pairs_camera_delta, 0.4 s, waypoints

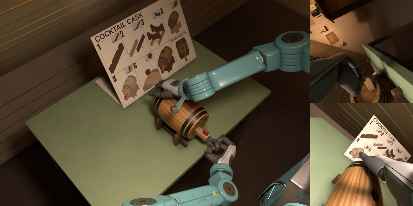R 52 3 1043, -3 59 81, -54 -69 48, 0, tips 64 95 80, 24 85 105, 6 89 111. L 185 123 995, -46 -48 74, -87 43 -26, 0, tips 22 -44 80, 17 -49 125, 6 -43 74. Base. Camera 1705, 1 -60 -80

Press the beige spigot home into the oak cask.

R: position x=+7 y=+15 z=+4 rotation rx=-1.1 ry=+0.8 rz=-0.4 thumb thumb_x=+0 thumb_y=+0 thumb_z=+0 index index_x=-2 index_y=-15 index_z=-2 middle middle_x=-1 middle_y=-16 middle_z=-2 | L: position x=-14 y=-9 z=+5 rotation rx=+0.6 ry=-1.3 rz=-0.7 thumb thumb_x=+0 thumb_y=-1 thumb_z=+0 index index_x=-1 index_y=-1 index_z=+0 middle middle_x=+0 middle_y=+0 middle_z=+0 | base forward=+0 left=+0 turn_left=+0.0
